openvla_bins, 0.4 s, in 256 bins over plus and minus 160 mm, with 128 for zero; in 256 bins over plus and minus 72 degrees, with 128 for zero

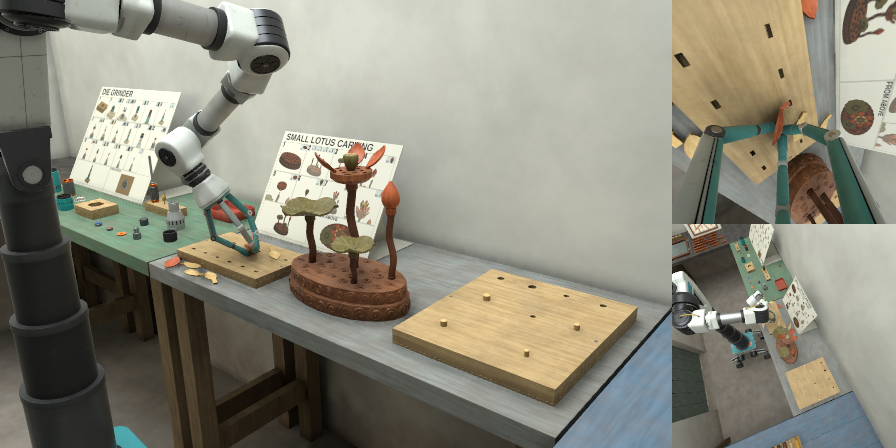R -195 58 1453, 56 78 28, 83 -50 -26, 9, tips 0 -20 198, 5 0 199, -7 1 199. Base. Camera 543, -4 -95 -31

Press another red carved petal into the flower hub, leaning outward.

121 119 126 128 128 128 75 128 115 129 144 139 128 113 138 128 128 128 128
